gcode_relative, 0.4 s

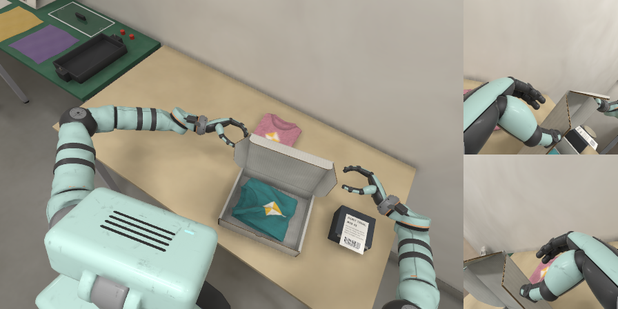R 640 -217 1042, -28 94 -17, 96 29 5, 47, tips 12 10 104, 18 69 105, 3 69 105. L 570 126 1041, -16 -97 -19, -98 17 -4, 46, tips 13 -10 104, 18 -69 105, 3 -69 105. Base. Camera 104 -119 1745, 48 27 -84, 56 -82 5

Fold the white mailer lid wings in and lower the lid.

T1 G91 G1 X0.4 Y14.5 Z1.1 A0.0 B0.1 C0.3 S47.4
T2 G91 G1 X2.1 Y-4.9 Z1.4 A0.4 B-0.2 C-0.1 S46.8
